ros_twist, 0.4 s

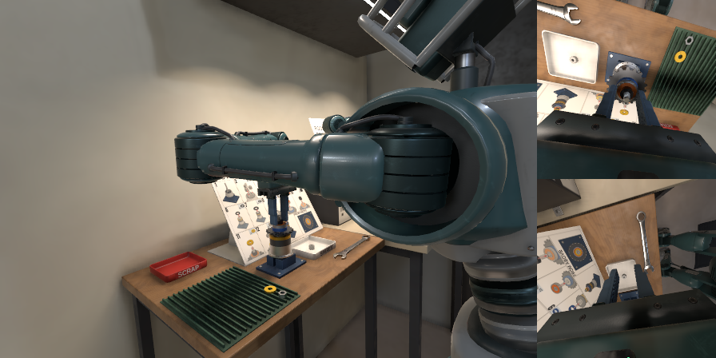R 409 -238 1070, -1 -1 -100, -100 0 1, 28. L 443 16 1021, 0 0 -100, -1 100 0, 35. Base. Camera -59 558 1227, 70 -71 -13, -72 -70 -6

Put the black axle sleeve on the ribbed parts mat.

right_twist: {linear: {x: 0.000, y: 0.000, z: 0.000}, angular: {x: 0.00, y: 0.00, z: 0.00}}
right_gripper: {position: 0.028}
left_twist: {linear: {x: 0.000, y: 0.000, z: 0.000}, angular: {x: 0.00, y: 0.00, z: 0.00}}
left_gripper: {position: 0.011}
cmd_vel: {linear: {x: 0.000, y: 0.000}, angular: {z: 0.000}}
